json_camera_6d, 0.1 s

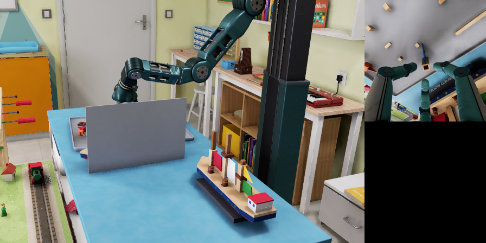R -229 2 1573, -3 94 34, 65 27 -71, 41, tips 0 -29 152, 25 14 152, -25 14 152. Base. Camera 624, 3 -94 -34
{"arm": {"position": [-0.229, 0.002, 1.573], "rotation": [0.760, -0.197, 0.620, 0.650, 0.275, -0.709], "gripper": 0.041, "thumb": [0.000, -0.029, 0.152], "index": [0.025, 0.014, 0.152], "middle": [-0.025, 0.014, 0.152]}, "base": [0.000, 0.000, 0.000]}

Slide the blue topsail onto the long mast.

{"arm": {"position": [-0.229, 0.018, 1.579], "rotation": [0.759, -0.197, 0.620, 0.650, 0.275, -0.709], "gripper": 0.033, "thumb": [0.000, -0.026, 0.152], "index": [0.022, 0.013, 0.152], "middle": [-0.022, 0.013, 0.152]}, "base": [0.000, 0.000, 0.000]}
